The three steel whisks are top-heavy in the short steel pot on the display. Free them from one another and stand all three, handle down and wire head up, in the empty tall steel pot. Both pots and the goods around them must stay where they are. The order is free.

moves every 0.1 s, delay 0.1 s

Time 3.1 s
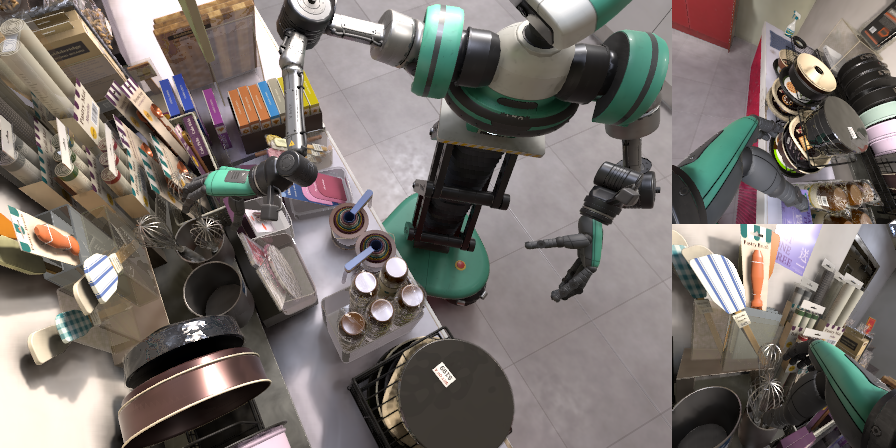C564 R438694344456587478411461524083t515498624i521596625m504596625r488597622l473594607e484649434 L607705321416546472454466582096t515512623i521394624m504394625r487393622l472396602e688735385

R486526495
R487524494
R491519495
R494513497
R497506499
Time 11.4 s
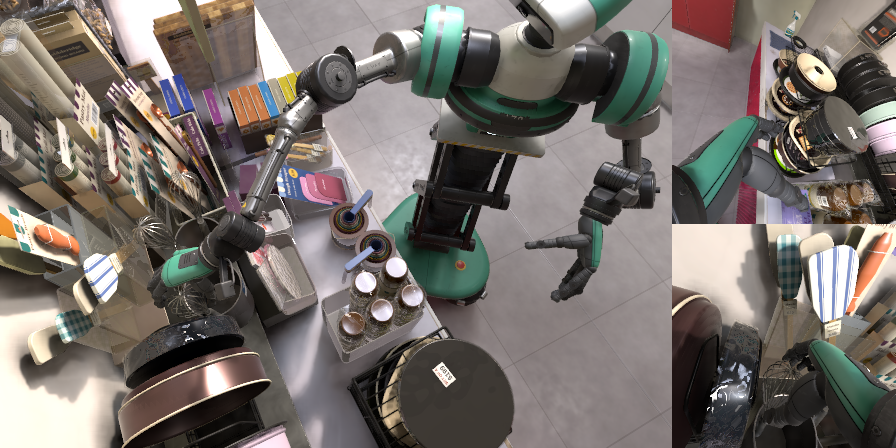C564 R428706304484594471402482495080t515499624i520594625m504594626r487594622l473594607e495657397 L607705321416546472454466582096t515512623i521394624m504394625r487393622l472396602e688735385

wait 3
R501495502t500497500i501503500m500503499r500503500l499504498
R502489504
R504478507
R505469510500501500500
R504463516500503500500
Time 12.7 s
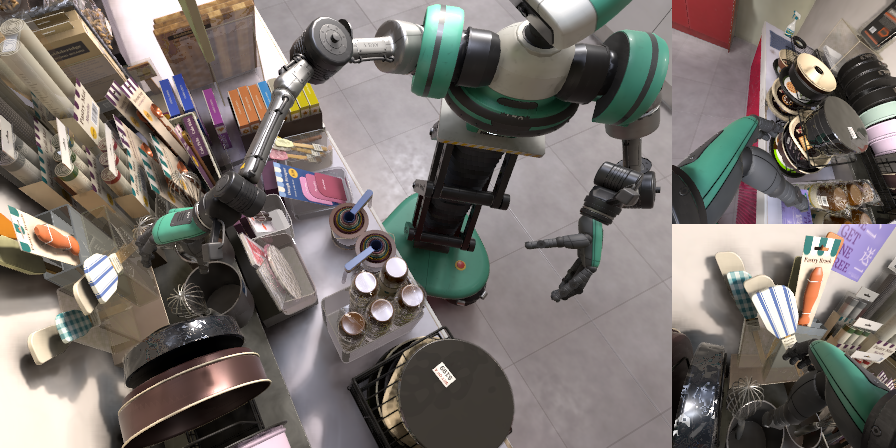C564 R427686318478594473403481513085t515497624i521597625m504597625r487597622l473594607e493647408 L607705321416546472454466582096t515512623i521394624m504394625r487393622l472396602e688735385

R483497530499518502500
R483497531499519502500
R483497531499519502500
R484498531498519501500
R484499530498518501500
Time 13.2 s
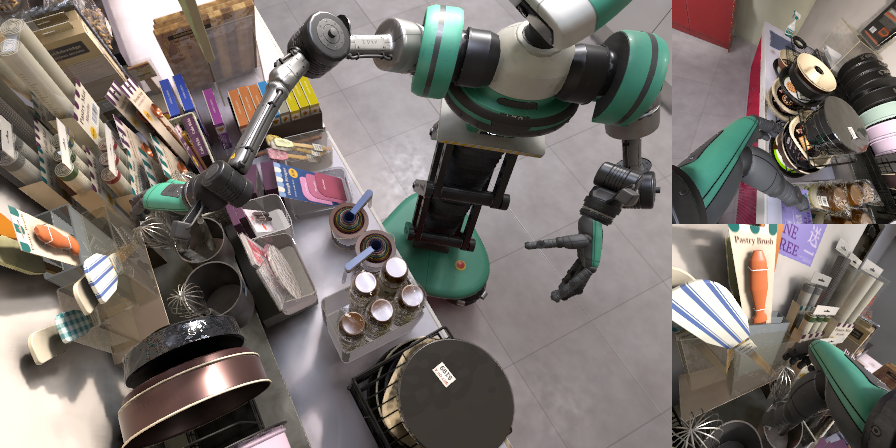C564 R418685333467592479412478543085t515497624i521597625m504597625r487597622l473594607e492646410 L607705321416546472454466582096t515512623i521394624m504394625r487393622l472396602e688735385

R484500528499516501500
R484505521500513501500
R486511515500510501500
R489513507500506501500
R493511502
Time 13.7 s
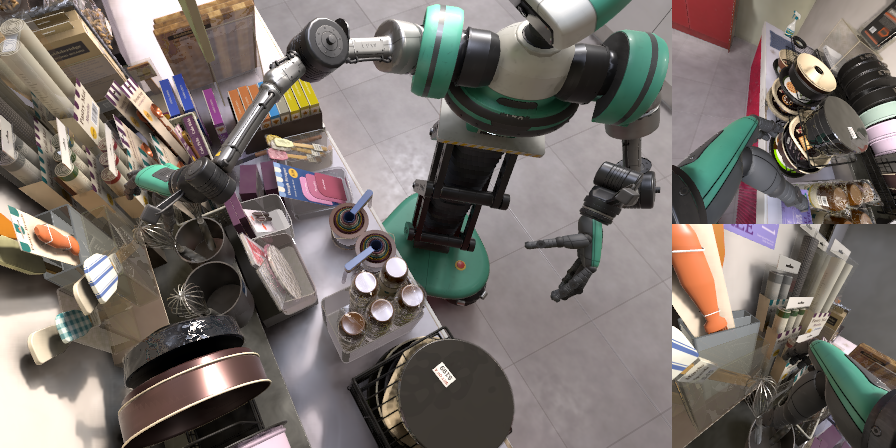C564 R410687345461591486425478563085t515497624i521597625m504597625r487597622l473594607e491649410 L607705321416546472454466582096t515512623i521394624m504394625r487393622l472396602e688735385

R497506500500501500500
hold
hold
R499503499
R497507498
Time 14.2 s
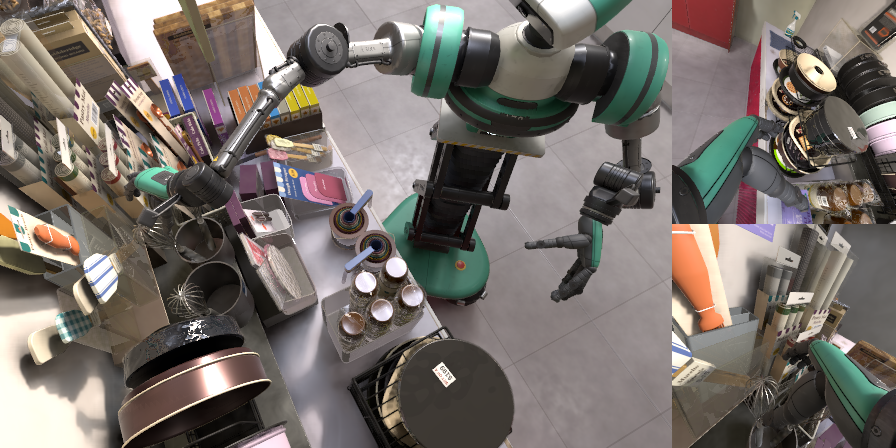C564 R408690345461591486426478564085t515497624i521597625m504597625r487597622l473594607e491650408 L607705321416546472454466582096t515512623i521394624m504394625r487393622l472396602e688735385

R495515497500500501500
R493521496
R490525496
R489526496
R489525496
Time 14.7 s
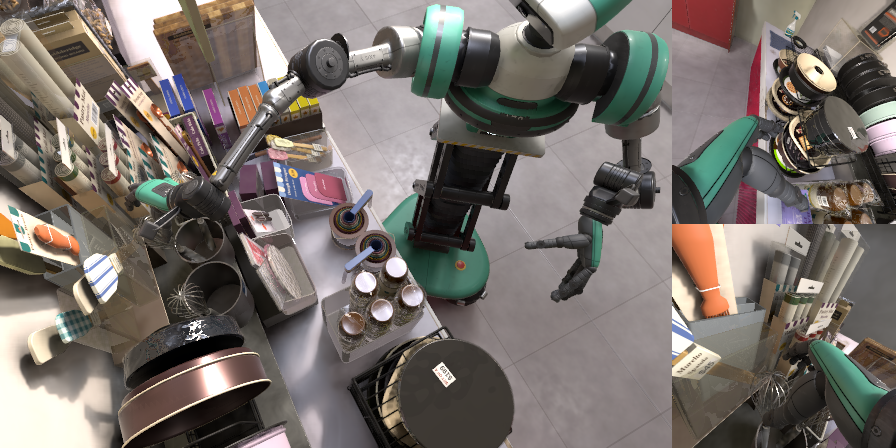C564 R405699343460591486427478564085t515497624i521597625m504597625r487597622l473594607e491655404 L607705321416546472454466582096t515512623i521394624m504394625r487393622l472396602e688735385

R491523497
R493517498
R495510499
R498504499
hold
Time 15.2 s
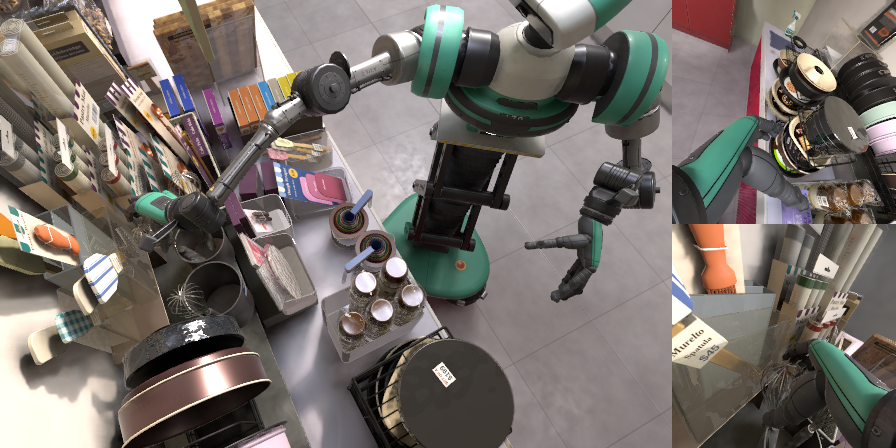C564 R401708342460591486427478564085t515497624i521597625m504597625r487597622l473594607e493663399 L606705321416546472454466582096t515512623i521394624m504394625r487393622l472396602e688735385

hold
Rt500503500i500497500m500496500r500497500l500496502
Rt500508500i500491500m500491500r500491500l500490502
Rt500512500i500488500m500487500r500488500l500488502
Rt500511500i500488500m500488501r500488500l500489500
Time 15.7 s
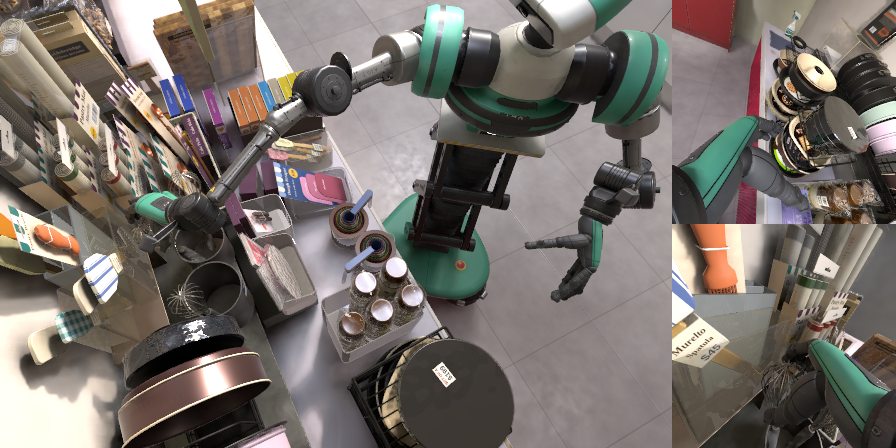C564 R401708342460591486427478564073t515502625i521590625m504591625r487591622l473586609e493663398 L607705321416546472454466582096t515512623i521394624m504394625r487393622l472396602e688735385

Rt500511500i500488500m500488500r500488500l500489500
Rt500510500i500488500m500488500r500488500l500490500
Rt500498500i500501500m500488500r500488500l500496500
Rt500504500i499500500m500501500r500498500l500504500
Rt500510499i499498499
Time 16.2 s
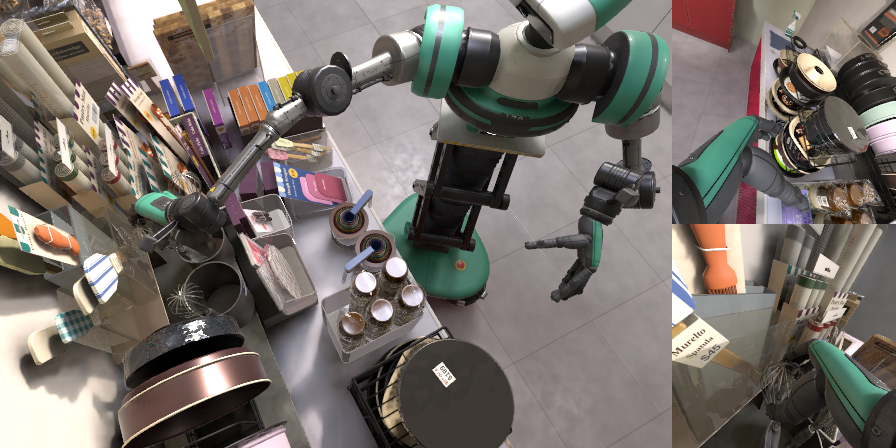C564 R401708342460591486427478564056t515507625i522580626m504576626r487572622l473573609e493663398 L607705321416546472454466582096t515512623i521394624m504394625r487393622l472396602e688735385

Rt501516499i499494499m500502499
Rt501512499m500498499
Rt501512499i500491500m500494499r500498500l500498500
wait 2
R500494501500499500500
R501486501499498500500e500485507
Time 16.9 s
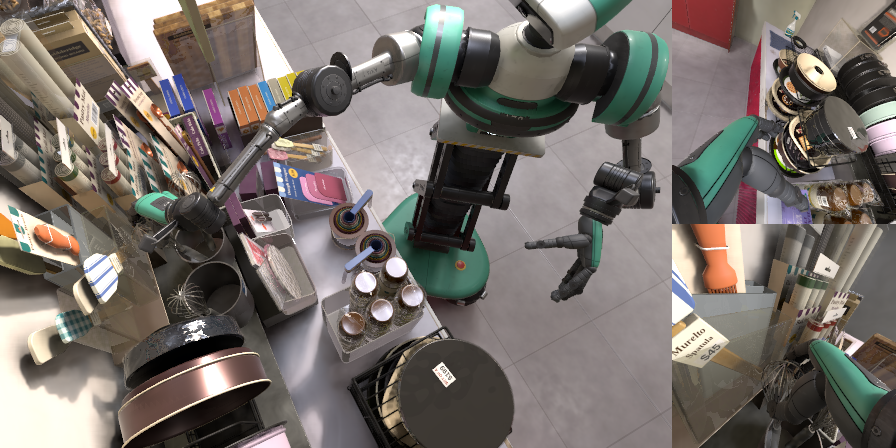C564 R401708342460591486427478564053t515511624i521580626m504579626r487573622l473576610e493663398 L607705321416546472454466582096t515512623i521394624m504394625r487393622l472396602e688735385

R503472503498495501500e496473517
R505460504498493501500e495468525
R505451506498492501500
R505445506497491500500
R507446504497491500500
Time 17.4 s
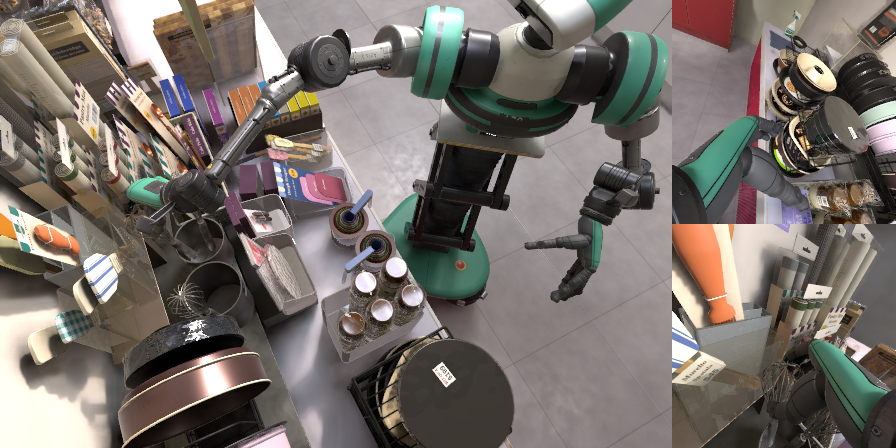C564 R402694343461590480422478558053t515511624i521579626m504579626r487574622l473575610e491651407 L606705321416546472454466582096t515512623i521394624m504394625r487393622l472396602e688735385

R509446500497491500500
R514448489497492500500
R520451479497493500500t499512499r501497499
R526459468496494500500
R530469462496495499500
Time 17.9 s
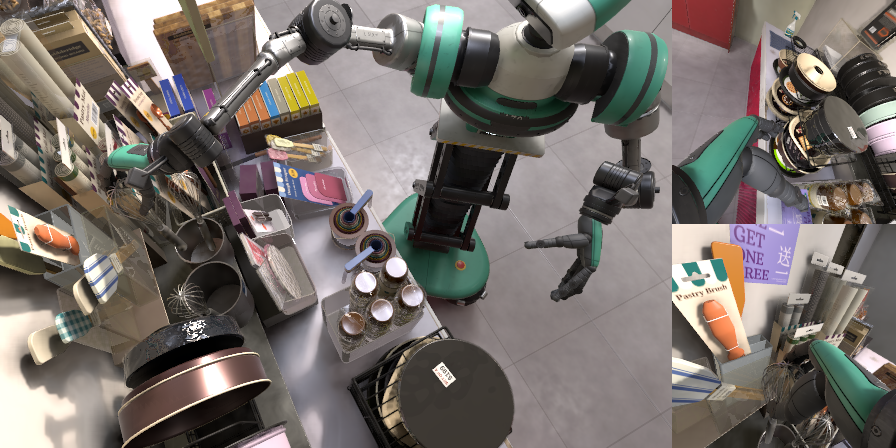C564 R408668340465589470414482547053t515511624i521579626m504578626r487574622l473575610e493641414 L606705321416546472454466582096t515512623i521394624m504394625r487393622l472396602e688735385

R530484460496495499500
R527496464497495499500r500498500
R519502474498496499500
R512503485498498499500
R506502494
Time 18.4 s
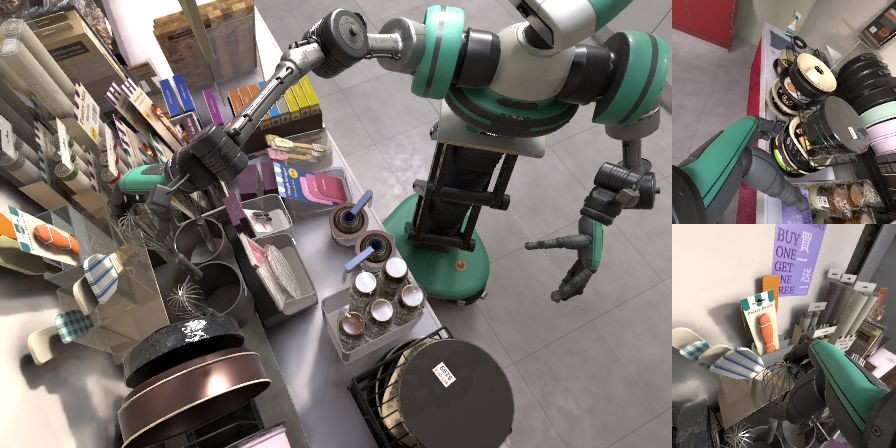C564 R422660322469587462410485541053t515511624i521579626m504578626r487574622l473575610e500640404 L607705321416546472454466582096t515512623i521394624m504394625r487393622l472396602e688735385

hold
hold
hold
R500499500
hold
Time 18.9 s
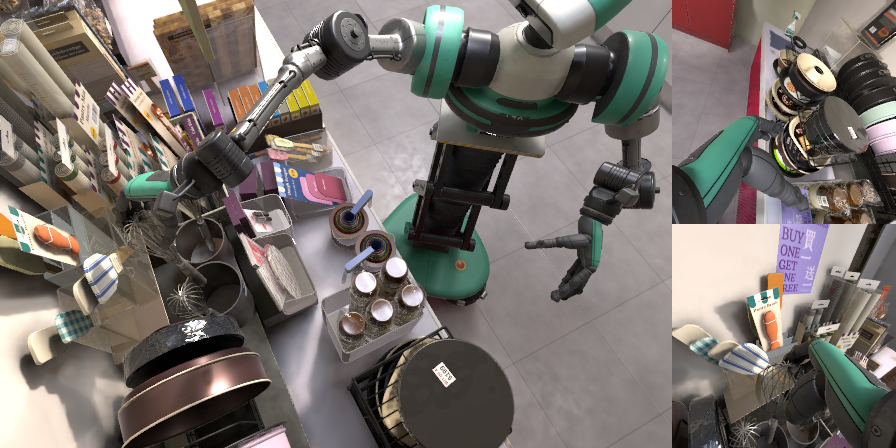C564 R423661320469587461410486540053t514511624i521579626m504578626r487574622l473575610e500640403 L607705321416546472454466582096t515512623i521394624m504394625r487393622l472396602e688735385

hold
R500503501
R500508502t501512499
R499517503
R498525505499500499500
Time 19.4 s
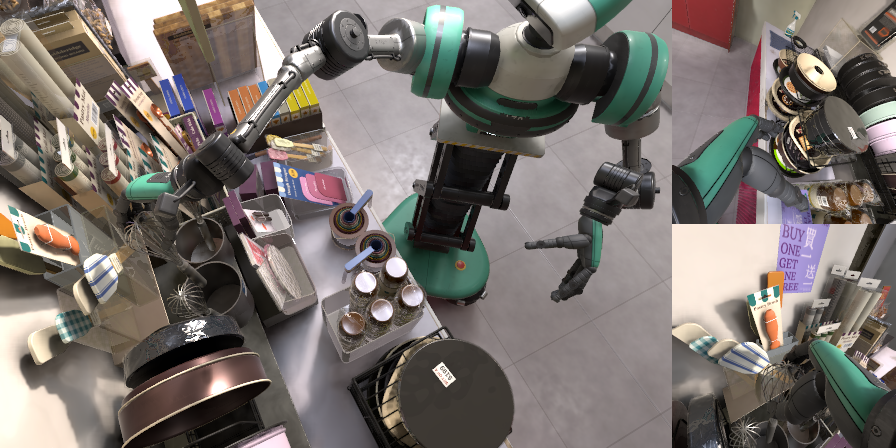C564 R423662320469587461410486540053t514511624i521579626m504578626r487574622l473575610e500640404 L607705321416546472454466582096t515512623i521394624m504394625r487393622l472396602e688735385

R497535506498501499500
R497542507498501499500
R497546507498501499500
R498547507498501499500
R498544507499501499500
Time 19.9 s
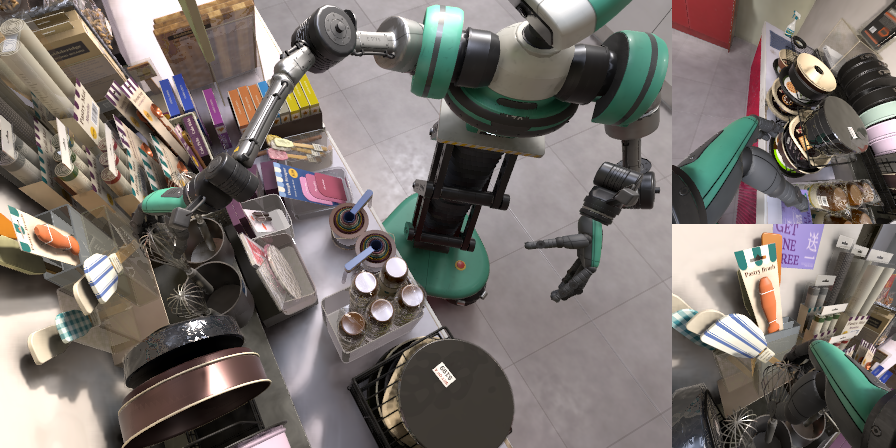C564 R422680323470586459410488542053t515511624i521579626m504578626r487574622l473575610e494643410 L606705321416546472454466582096t515512623i521394624m504394625r487393622l472396602e688735385

R498539506499501499500
R497532505
R498526503
R498522503
R499520502
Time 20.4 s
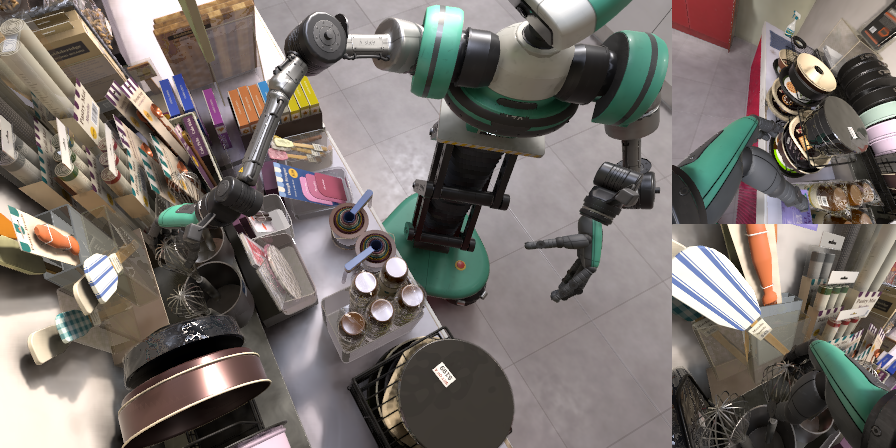C564 R420699326470586459410490543053t515511624i521579626m504578626r487574622l473575610e490648413 L606705321416546472454466582096t515512623i521394624m504394625r487393622l472396602e688735385

R499517502500500499500
R499511501
R499505501
hold
hold
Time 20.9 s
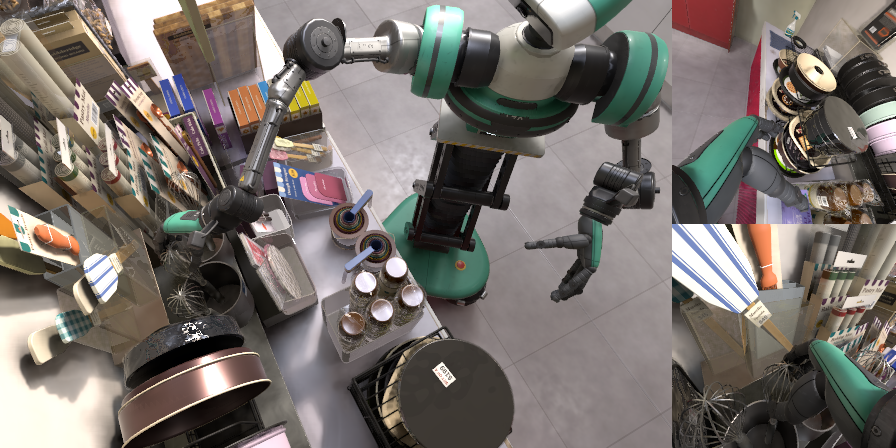C564 R420707326471586458410490543053t515511624i521579626m504578626r487574622l473575610e489651412 L606705321416546472454466582096t515512623i521394624m504394625r487393622l472396602e688735385

hold
Rt501506500i500497500m500498500r500499500
Rt501500500i500499500m500499500r500499500
Rt500499500i500501500m500501500r500501500l500501500
Rt500499500i500502500m500502500r500502500l500502500
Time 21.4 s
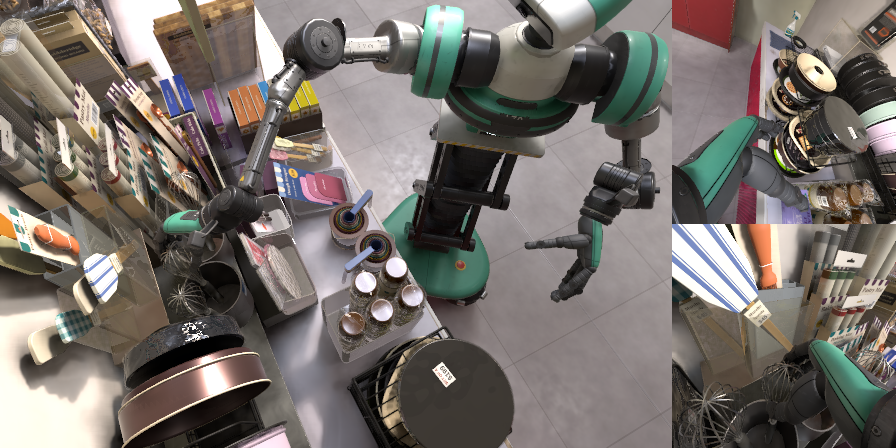C564 R420707326471586459410490543055t515509624i521580626m504579626r487574622l473576610e489651412 L607705321416546472454466582096t515512623i521394624m504394625r487393622l472396602e688735385

Rt500499500i500503500m500503500r500503500l500503500
Rt500498500i500503500m500503500r500503500l500504500
Rt500492500i500509500m500511500r500512500l500513499
Rt500490500i500511500m500516499r500516500l500516498
Rt500494500m500511499r500514499
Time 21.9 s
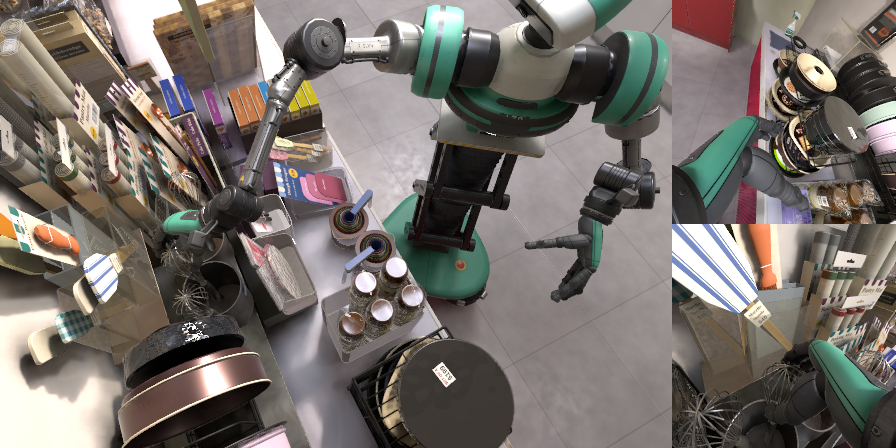C564 R420706326471586458410490543069t515503624i521588626m504588626r487584622l472587609e489651412 L607705321416546472454466582096t515512623i521394624m504394625r487393622l472396602e688735385

Rm500503499l500505498
Rm500499500
hold
Rl500499501
hold
Rl500500501
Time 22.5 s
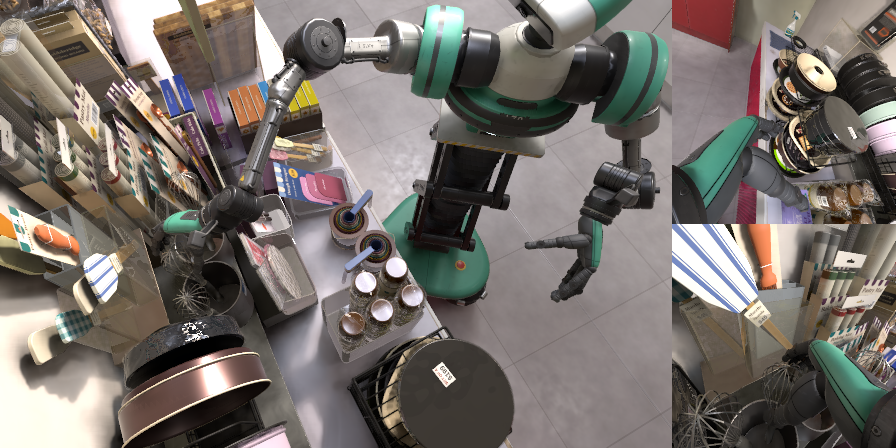C564 R420707326471586459410490543079t515500624i521593626m504594625r487594621l472595607e489651412 L607705321416546472454466582096t515512623i521394624m504394625r487393622l472396602e688735385

Rt500497500i500503500m500503500r500503500l500503498
R502495502e502494502
R504489505
R508478510
R511470516500500501500
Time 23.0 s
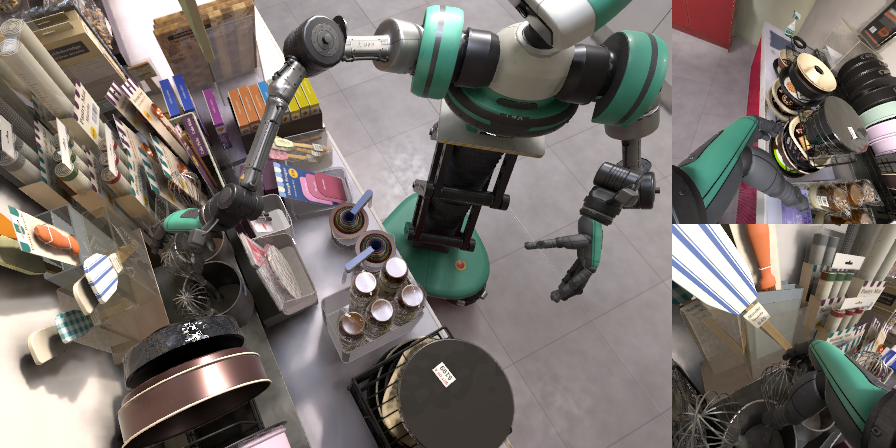C564 R420705327471586458410490543085t515497624i521596626m504597625r487597621l473594607e489649413 L606705321416546472454466582096t515512623i521394624m504394625r487393622l472396602e688735385

R511466521501497502500
R509469523503493503500
R505478524505488505500
R502485523506485506500
R500492521507484507500
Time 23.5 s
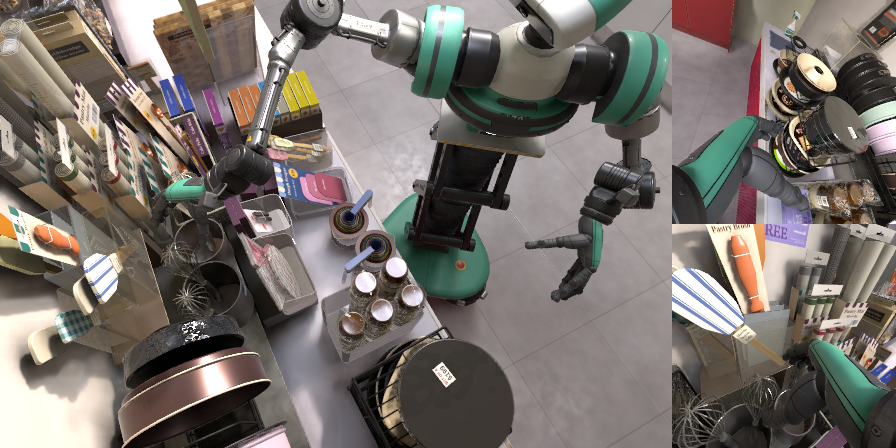C564 R425691337470586459407485535085t515496624i521597626m504597625r487597621l473594607e487644429 L607705321416546472454466582096t515512623i521394624m504394625r487393622l472396602e688735385

R499495519507483507500
R499497519507483507500e495513535
R499497518507483507500e499509533
R499497517507483507500e503502529
R499498516507483507500e507495527
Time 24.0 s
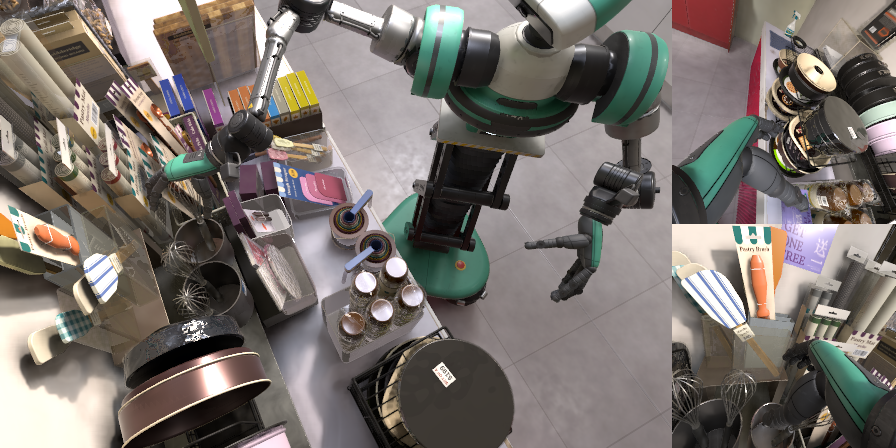C564 R425688347472587460404471504085t515496624i521597626m504597625r487597621l473594607e484650448 L606705321416546472454466582096t515512623i521394624m504394625r487393622l472396602e688735385

R499496517507483508500
R499497517507483508500
R499497517507483507500
R499498517506483506500
R499497517506483507500
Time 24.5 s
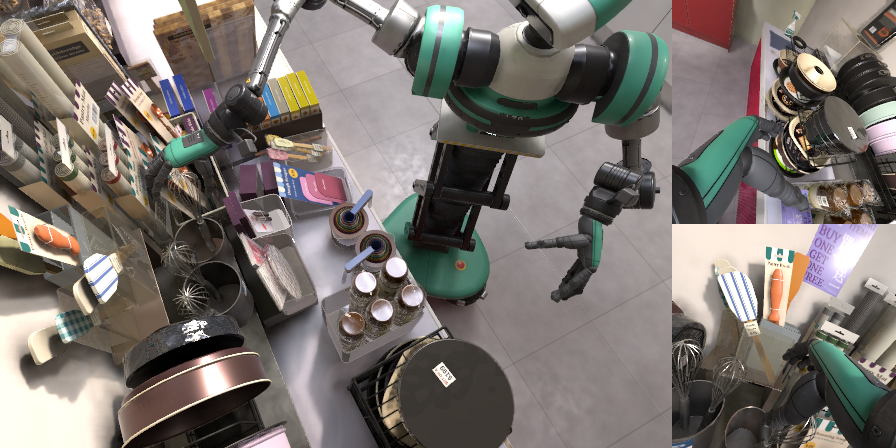C564 R424687355473589462413461471085t515496624i521597626m504597625r487597621l473594607e488645460 L607705321416546472454466582096t515512623i521394624m504394625r487393622l472396602e688735385

R499498517507483507500
R499497517507483507500
R499497517507483507500
R499497516506483507500e514484505
R498497517506485507500e506500512
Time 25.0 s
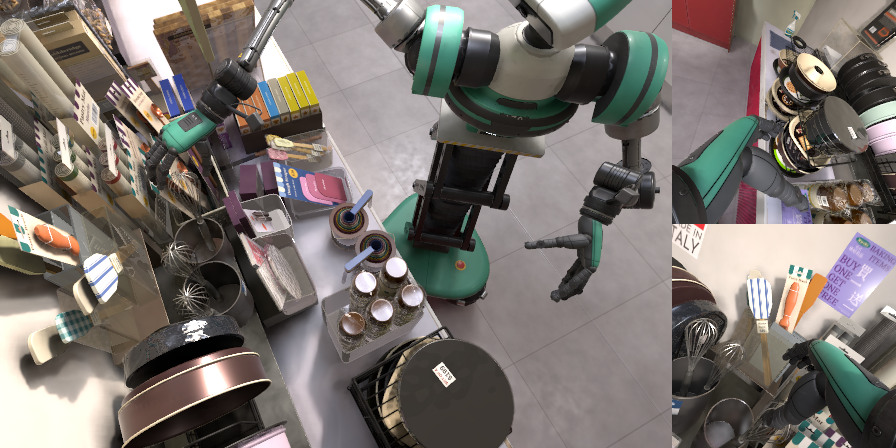C564 R424687364473589464431456443085t515496624i521597626m504597625r487597621l473594607e495638467 L607705321416546472454466582096t515512623i521394624m504394625r487393622l472396602e688735385

R496497518506485507500e496524524
R497498519507484507500
R498500519507483507500
R498501518508483507500
R498504513507485506500
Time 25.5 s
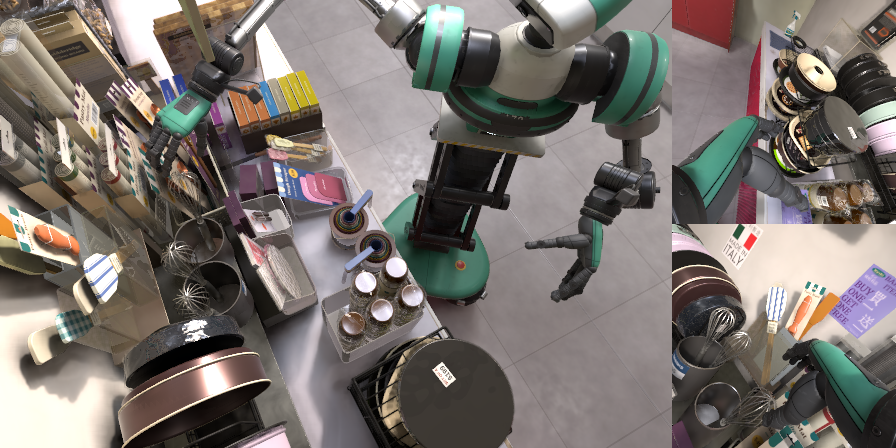C564 R423686373472590466455456422085t515496624i521597626m504597625r487597621l473594607e494649477 L607705321416546472454466582096t515512623i521394624m504394625r487393622l472396602e688735385

R497508508505488505500
R496512503503493504500
R495513500502496502500
R496508499
hold
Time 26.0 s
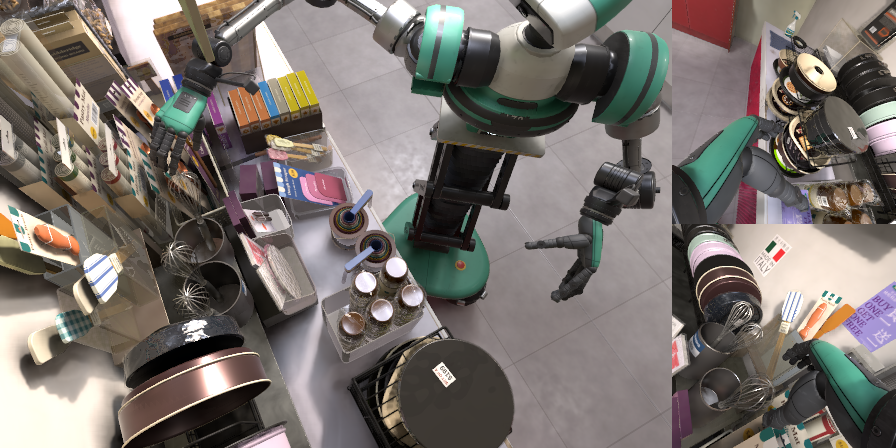C564 R421690376471590467473459413085t515496624i521597626m504597625r487597621l473594607e491660479 L607705321416546472454466582096t515512623i521394624m504394625r487393622l472396602e688735385

R500500500
hold
hold
R501503499500501500500t500502500i500501500m500499500
R500507497499502500500t500501500i500500499
R500514494498503500500i500499500
